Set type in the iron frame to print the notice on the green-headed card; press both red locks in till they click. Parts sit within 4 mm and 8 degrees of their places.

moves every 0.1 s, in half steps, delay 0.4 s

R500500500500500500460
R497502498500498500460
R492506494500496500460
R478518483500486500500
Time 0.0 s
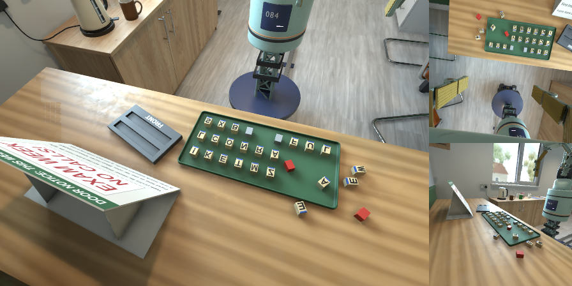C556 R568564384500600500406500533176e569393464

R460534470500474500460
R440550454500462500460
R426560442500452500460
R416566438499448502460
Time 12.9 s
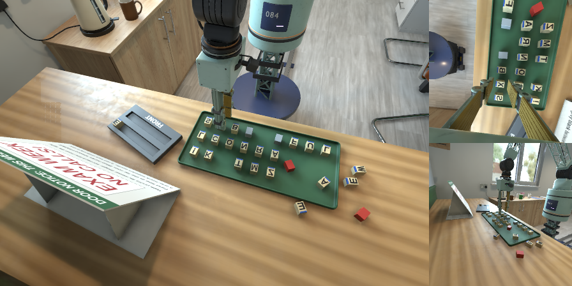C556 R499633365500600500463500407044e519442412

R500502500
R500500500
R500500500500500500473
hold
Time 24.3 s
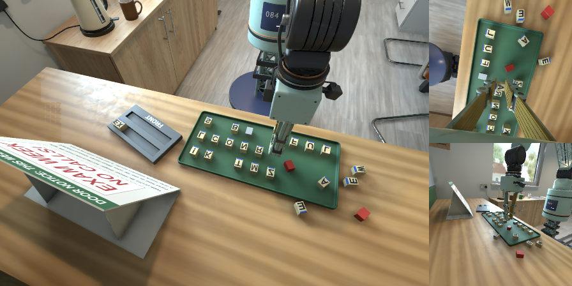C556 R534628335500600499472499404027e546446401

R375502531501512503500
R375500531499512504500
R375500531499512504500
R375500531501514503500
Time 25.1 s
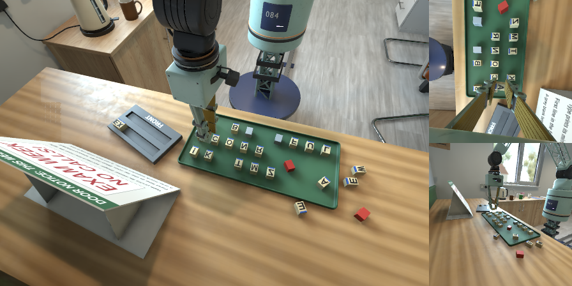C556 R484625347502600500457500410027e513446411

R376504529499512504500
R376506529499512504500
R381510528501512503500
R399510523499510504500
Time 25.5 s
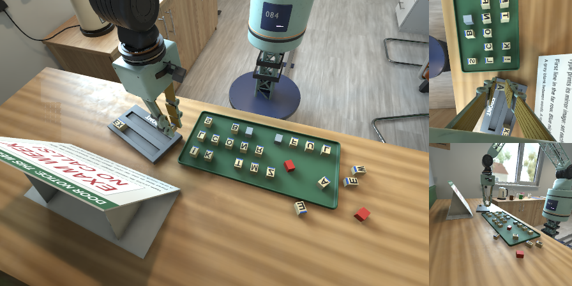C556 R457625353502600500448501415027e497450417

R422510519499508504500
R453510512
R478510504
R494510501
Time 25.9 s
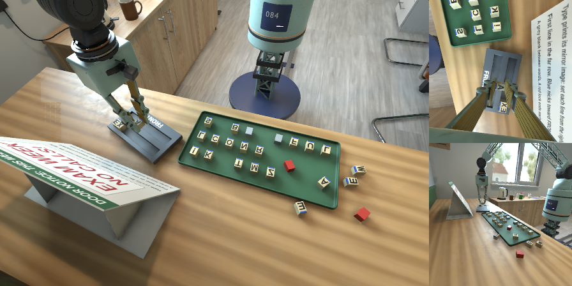C556 R431626359502600500441501420027e481457423

R500508500
R501506498
hold
hold
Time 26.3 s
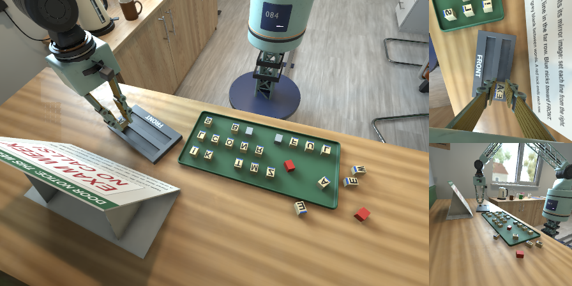C556 R419628362501600500438501422027e474462425

hold
R500506500500502500500
R500514500
R500520500
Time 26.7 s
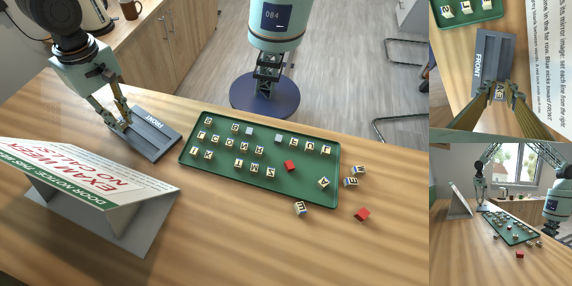C556 R418630362500600500438500422027e475462424

R500520500
R500518500
R500518500
R499516502
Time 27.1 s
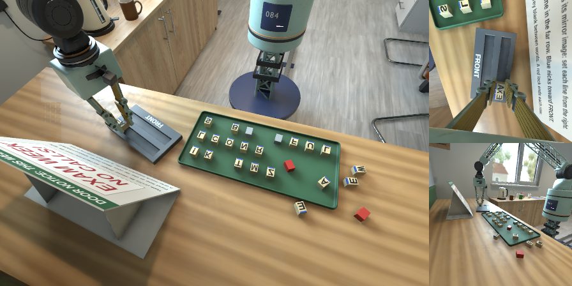C556 R419632362500600500437500422027e474463424

R496512502
R496506502
R495502504
hold
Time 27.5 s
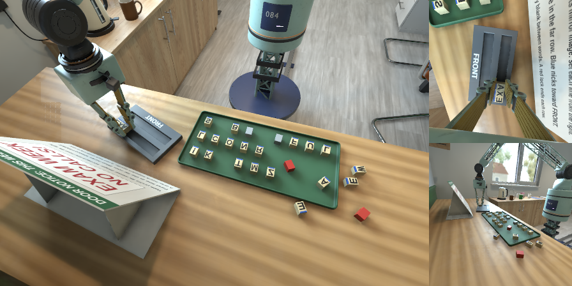C556 R418636362500600500437500422027e473466423

hold
R499502502500500500511
hold
hold
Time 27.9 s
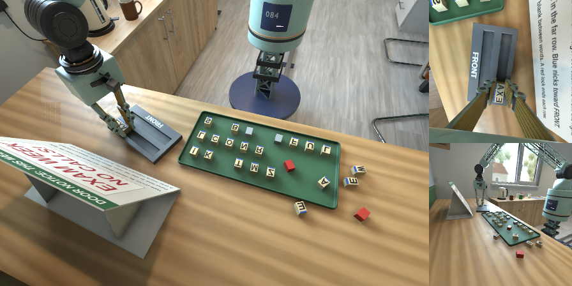C556 R418637362500600500437500422027e472467423

hold
R500500500
R501494498
R502486497
R507474497
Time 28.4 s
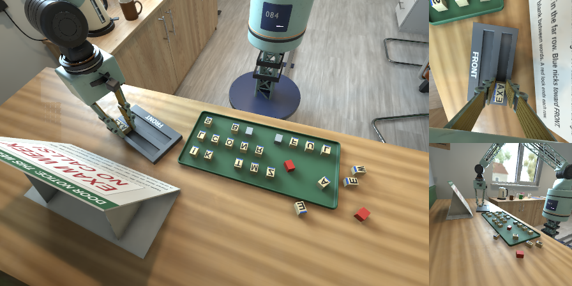C556 R418637362500600500437500422037e472467423

R513468495
R536466486500496500500
R560470476500492500506
R586480467502490501500
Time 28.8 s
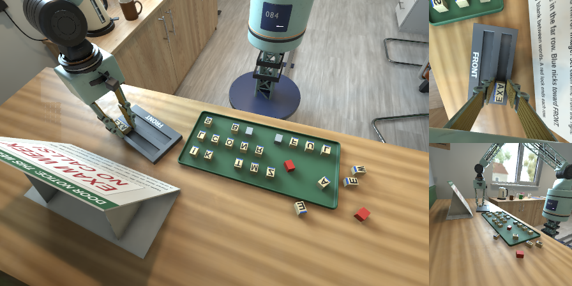C556 R418635362500600500437500422038e473466423

R602488461503488499500
R615496455501488498500
R617500454501488498500
R617500456501486498500
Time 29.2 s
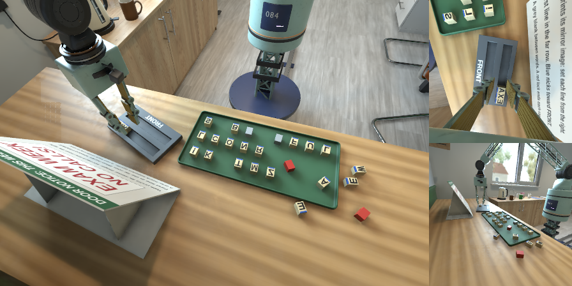C556 R425629359500600499439499421038e479460423

R617498456499486497500
R617500456499486497500
R618500455501486496500
R617500454501488496500
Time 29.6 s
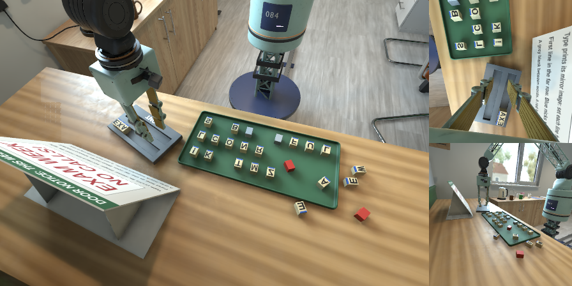C556 R449627351499600500447499416044e493455416

R615500455499488497500
R617502456499486497500
R618504455499486497500
R614506454499488497500
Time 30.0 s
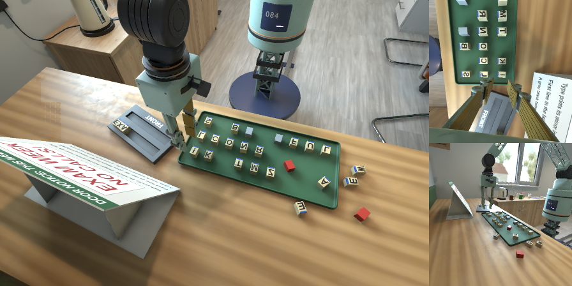C556 R474627341499600500456499410044e509452409

R609508458499488497500
R590508467499490497500
R569510474498492496500
R540512484
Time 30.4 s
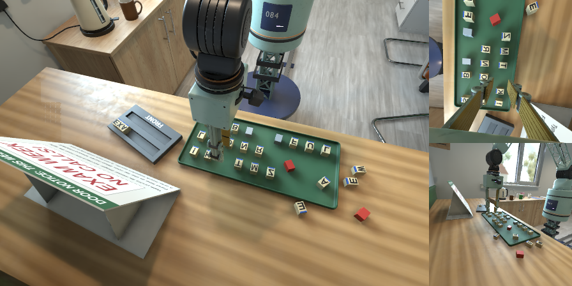C556 R500628332499600500465500406044e525452402

R517510492499498497500
R504508498
R500508500
hold
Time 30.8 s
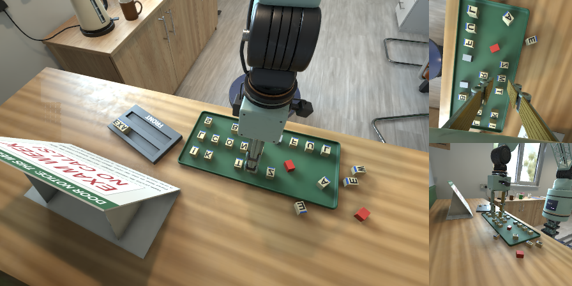C556 R520629325498600500472500404044e538454397

hold
R500500500
hold
hold
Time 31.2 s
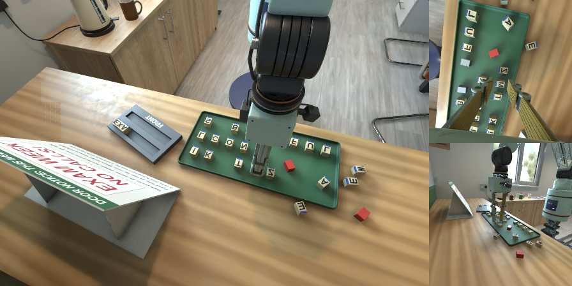C556 R522632324499600501473500404044e539455396

hold
R501508498
R501516498500498500500
R501524498
R500524500
R500522500
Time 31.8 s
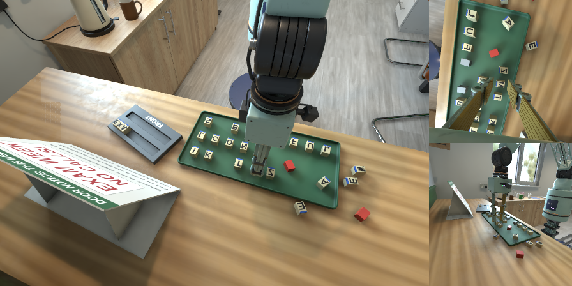C556 R522632324500600500473500404044e539455396

R500516500
hold
hold
R499498502498500499473
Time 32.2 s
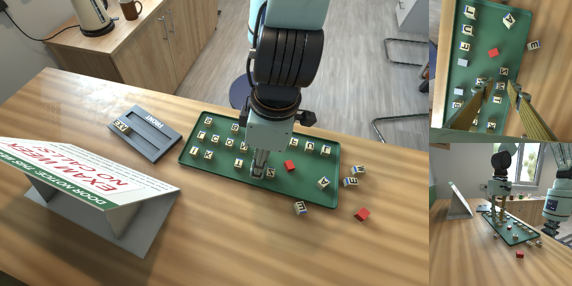C556 R522636324500600501474500404044e538458394

hold
R500500500
hold
hold
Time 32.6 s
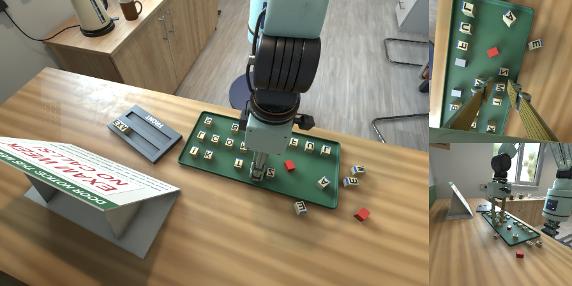C556 R522638324500600500474500404044e538460393

hold
hold
hold
R500492500
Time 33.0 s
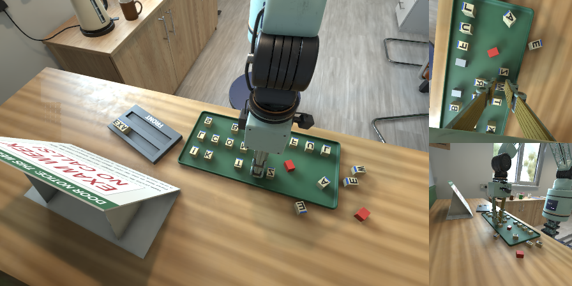C556 R522638324500600500474500404027e538459394

R500484500
R500472500
R496464502
R483458508503502499500
R465460512503504499500
R436470522501508498500
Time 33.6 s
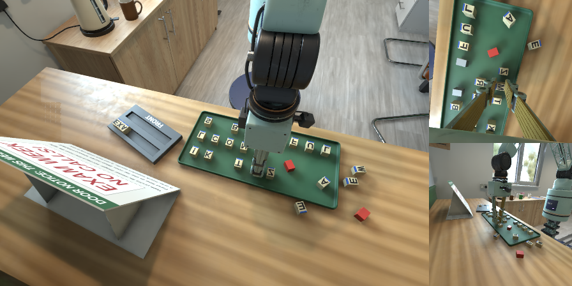C556 R522636324500600499474500404027e538458394

R411478531500510500500
R392488538500512500500
R384496542502514501500
R380502544502514501500
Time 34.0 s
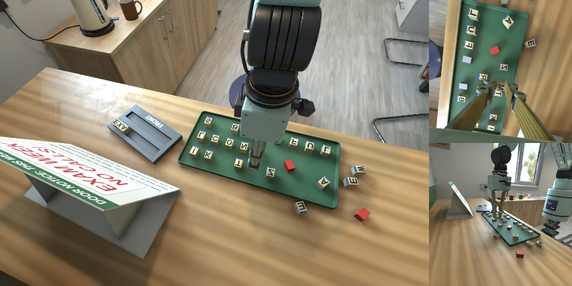C556 R518628325500600500472500404027e537453398

R383500544501514503500
R383500544501514503500
R381500542501514503500
R381500542501514503500
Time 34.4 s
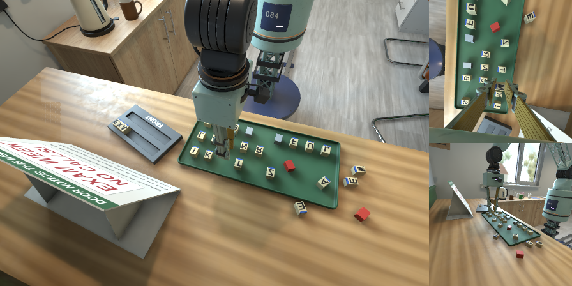C556 R497625333501600500464500407027e522450404

R383500544502514504500
R381502542502514504500
R381504542501514503500
R384508542499514504500
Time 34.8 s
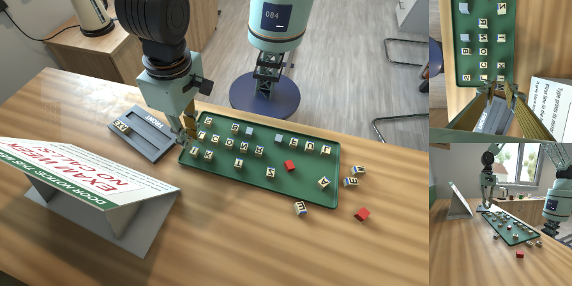C556 R471625342501600500454500411027e506452411

R391508539499514504500
R410510533501512503500
R430512525501508503500
R458512515
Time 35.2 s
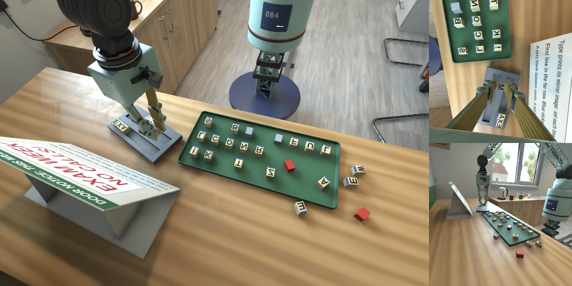C556 R445625351502600500445501416027e490455417

R481510506501502506500
R494508501
R500508500
R503506499500500500500
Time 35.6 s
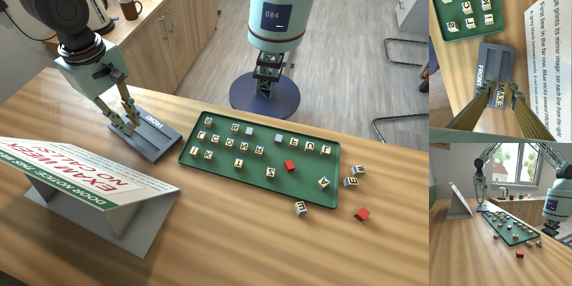C556 R425627358502600500438501421027e478461423

hold
R500500500
hold
hold
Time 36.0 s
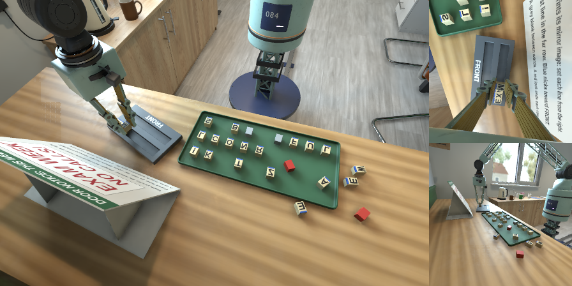C556 R422629358500600500437500422027e477462422

hold
R500506500
R501512503
R501518503
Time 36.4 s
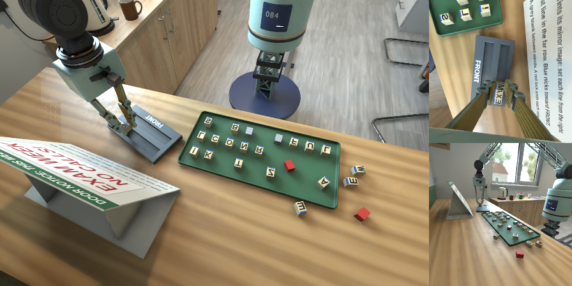C556 R422630358500600500437500422027e477462422

R500520500
R500520500
R500518500
R500514500
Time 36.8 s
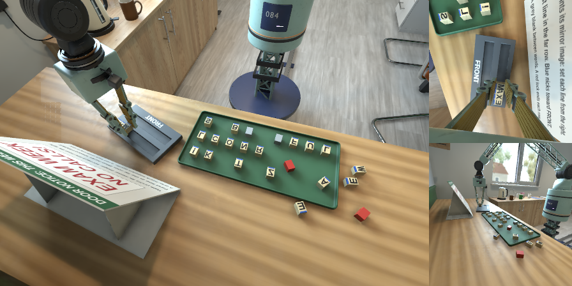C556 R422631359500600500437500422027e477463422

R499512502
R495508504
R495502504
R496502502
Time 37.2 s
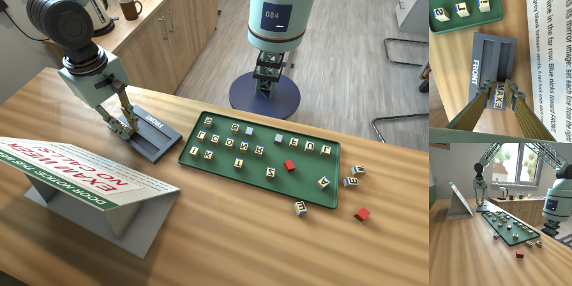C556 R422635359500600500437500422027e476466421

hold
hold
R499502502500500500511
hold
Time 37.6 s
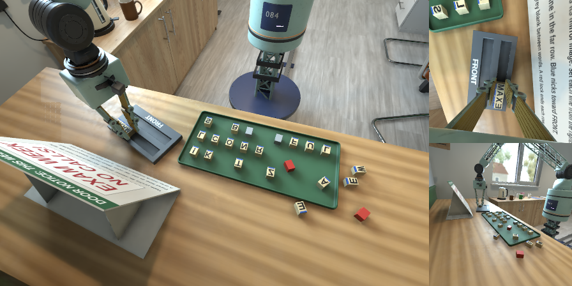C556 R422637359500600500437500422027e475467421

hold
hold
R501496498
R501488498
R504478498
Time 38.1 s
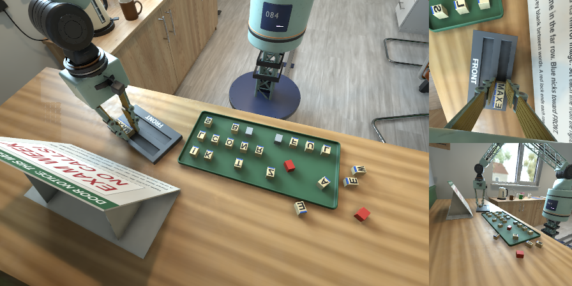C556 R421637360500600500437500422037e475467421

R511470498
R528468498500498500500
R553466497500494500500
R582474498500490500506
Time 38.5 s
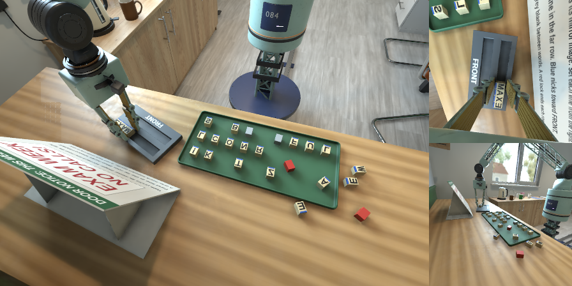C556 R422636359500600500437500422038e475466421

R607484496500488500500
R620494495503488499500
R624498495503488499500
R627500495502486497500
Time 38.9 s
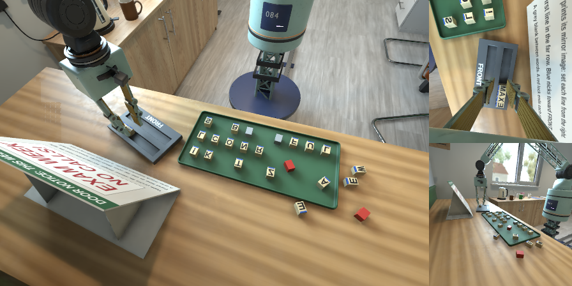C556 R428629359500600499439500421038e480459422

R626498497502486497500
R626500497502488497500
R627500495501488496500
R627502495501486496500
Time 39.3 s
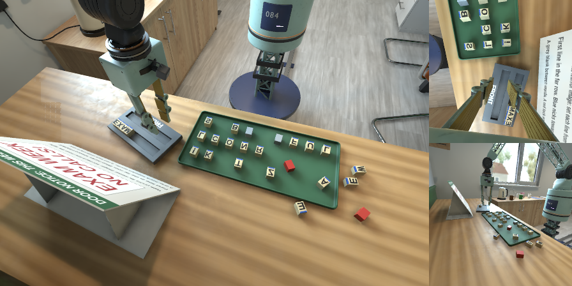C556 R452627358498600499446498416044e494450419

R624504495502486497500
R624504495502488497500
R623506494501488496500
R610510495501488496500
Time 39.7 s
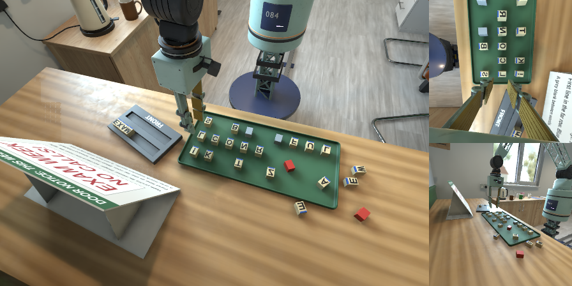C556 R480627358498600499455498411044e510443415

R587510497501490496500
R560512497501494496500
R532510500501496496500
R513510499
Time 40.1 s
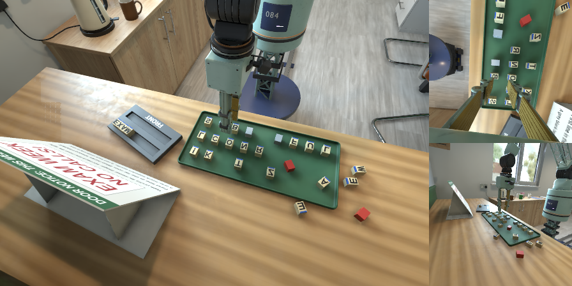C556 R507628357498600499464499407044e527440411

R503508499
R500506500
R498504499
R498502499
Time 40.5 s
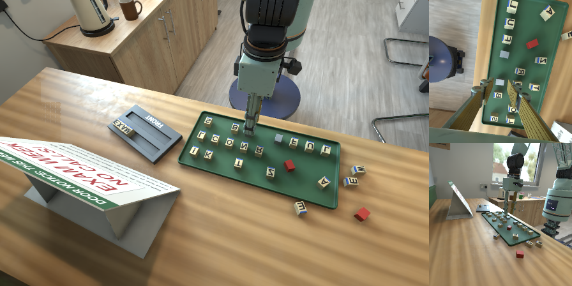C556 R521630357498600500469499405044e536440408

hold
hold
R500508500500498500500
R500516500
